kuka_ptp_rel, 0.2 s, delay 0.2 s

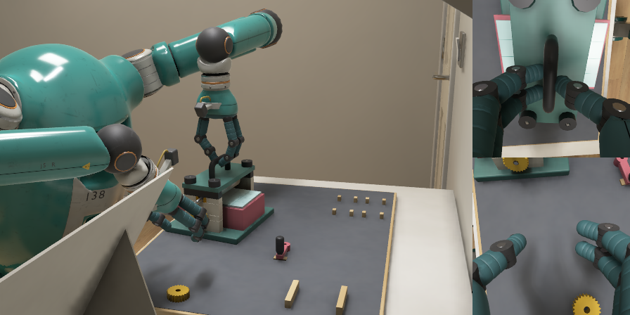R joints 74 88 -51 129 111 -50 54, 403 -133 898, 3 64 -76, 100 -5 1, 49, tips 0 -34 145, 12 32 146, -12 32 146. L joints 124 64 -77 129 -72 86 -89, 361 101 958, 1 0 -100, -100 2 -1, 6, tips 0 10 144, 12 -13 146, -12 -13 145. Torso joints 401. Base. Camera 898 -932 1285, -42 87 -27, 90 43 -2

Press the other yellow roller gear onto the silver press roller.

R: PTP_REL {A1 4.43, A2 -2.48, A3 -1.67, A4 -1.89, A5 -3.36, A6 -8.92, A7 3.65}
R: GRIP(48.5)
L: GRIP(0.0)
